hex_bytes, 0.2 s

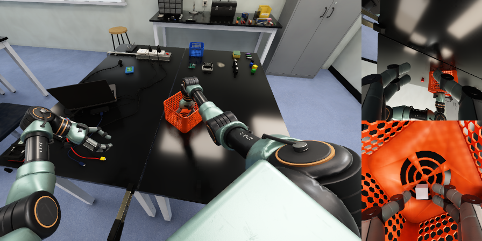R 26 663 634, -9 100 1, 95 8 30, 36, tips 0 -27 145, 12 26 147, -12 26 146. L -313 539 370, 66 74 15, -31 9 95, 38, tips 0 29 146, 12 -27 147, -12 -27 147. Camera 699, 0 74 67, 100 0 0

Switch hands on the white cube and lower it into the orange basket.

80E7E364C800800800B6F800800800800800800800800800800800800800800800B26800800800800800800800800800
